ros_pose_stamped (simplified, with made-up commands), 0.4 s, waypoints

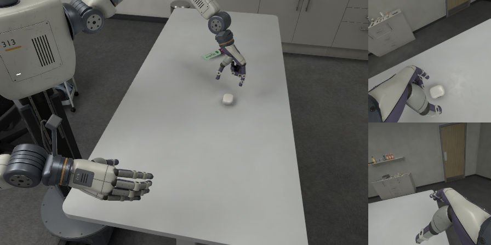R 619 17 195, -4 79 -61, 96 20 20, 96, tips 15 -12 123, 21 106 124, 4 106 125, -13 107 122, -28 104 102. L 439 597 107, 1 -33 -94, -78 -59 20, 54, tips 15 1 124, 15 -94 125, 7 -44 74, -10 -41 63, -22 -40 57. Base. Camera 1022 -173 745, -55 49 -68, 67 75 1
right_pose: {position: {x: 0.6192, y: 0.0167, z: 0.1945}, orientation: {x: -0.531, y: -0.723, z: -0.343, w: 0.279}}
right_gripper: {position: 0.0960}
right_thumb: {thumb_x: 0.0149, thumb_y: -0.0120, thumb_z: 0.1231}
right_index: {index_x: 0.0211, index_y: 0.1056, index_z: 0.1242}
right_middle: {middle_x: 0.0039, middle_y: 0.1063, middle_z: 0.1253}
right_ring: {ring_x: -0.0126, ring_y: 0.1067, ring_z: 0.1216}
right_little: {little_x: -0.0281, little_y: 0.1044, little_z: 0.1022}
left_pose: {position: {x: 0.4390, y: 0.5974, z: 0.1070}, orientation: {x: 0.889, y: -0.426, z: 0.077, w: 0.150}}
left_gripper: {position: 0.0544}
left_thumb: {thumb_x: 0.0153, thumb_y: 0.0008, thumb_z: 0.1241}
left_index: {index_x: 0.0147, index_y: -0.0937, index_z: 0.1254}
left_middle: {middle_x: 0.0065, middle_y: -0.0436, middle_z: 0.0739}
left_ring: {ring_x: -0.0096, ring_y: -0.0411, ring_z: 0.0632}
left_little: {little_x: -0.0218, little_y: -0.0398, little_z: 0.0574}
base: {forward: 0.0000, left: 0.0000, turn_left: 0.000}

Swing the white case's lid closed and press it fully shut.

right_pose: {position: {x: 0.6190, y: 0.0167, z: 0.1949}, orientation: {x: -0.531, y: -0.723, z: -0.343, w: 0.279}}
left_pose: {position: {x: 0.4045, y: 0.5820, z: 0.1326}, orientation: {x: 0.886, y: -0.436, z: 0.142, w: 0.063}}
left_gripper: {position: 0.0546}
left_thumb: {thumb_x: 0.0153, thumb_y: 0.0010, thumb_z: 0.1240}
left_index: {index_x: 0.0148, index_y: -0.0937, index_z: 0.1254}
left_middle: {middle_x: 0.0065, middle_y: -0.0436, middle_z: 0.0743}
left_ring: {ring_x: -0.0096, ring_y: -0.0411, ring_z: 0.0652}
left_little: {little_x: -0.0217, little_y: -0.0400, little_z: 0.0584}
